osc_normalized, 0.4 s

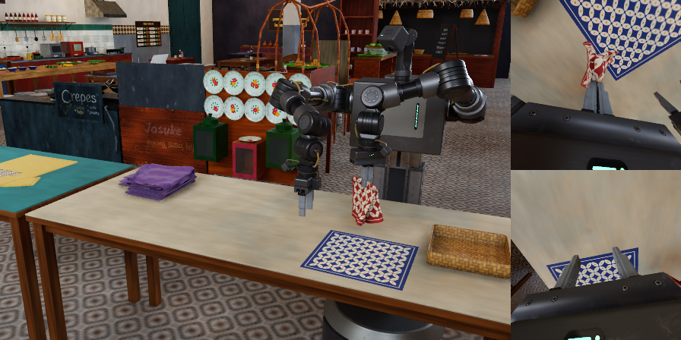R 616 -197 112, 0 0 -100, -100 3 0, 59. L 487 -30 185, 0 0 -100, 62 -79 0, 2. Base. Camera 2003 256 689, -87 -40 -29, -42 91 0

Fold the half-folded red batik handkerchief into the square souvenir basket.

[0.000, 0.000, 0.000, 0.000, 0.000, 0.000, -0.07, -0.003, 0.005, 0.006, 0.000, 0.000, 0.000, 0.99, 0.000, 0.000, 0.000]
